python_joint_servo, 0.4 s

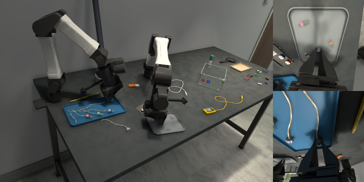R joints 55 -6 134 33 80 -30, 203 -79 18, 3 35 -94, -100 5 -2, 16. L joints 36 48 59 72 90 -84, 463 64 18, 0 0 -100, 87 -49 0, 12. Camera 941 -508 634, -65 54 -54, 57 81 12
right.servo_j([0.968, -0.106, 2.343, 0.584, 1.399, -0.527])
right.gripper.move(0.016)
left.servo_j([0.624, 0.845, 1.038, 1.258, 1.569, -1.463])
left.gripper.move(0.012)

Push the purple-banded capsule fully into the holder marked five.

right.gripper.move(0.011)
left.servo_j([0.624, 0.844, 1.047, 1.254, 1.570, -1.461])
